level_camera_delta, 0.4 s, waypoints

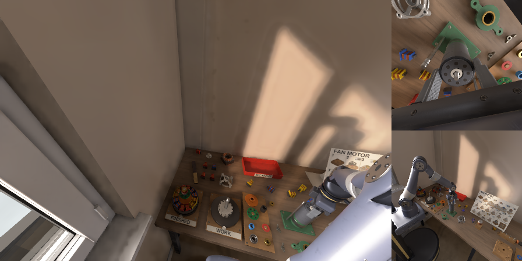R 506 610 258, 0 100 0, -71 1 -71, 57. Base. Camera 764, 0 59 81, 100 0 0

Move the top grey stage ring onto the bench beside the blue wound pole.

R500495500500500500490 B500500500
